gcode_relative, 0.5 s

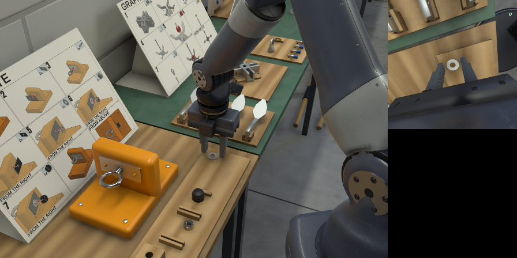R 229 -394 20, -5 -7 -100, -82 57 0, 36. Base. Camera 410 379 666, -14 -79 -59, -98 17 -1

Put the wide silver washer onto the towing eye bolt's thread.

G91 G1 X0.4 Y0.3 Z-8.7 A0.0 B0.0 C0.0 S30.1
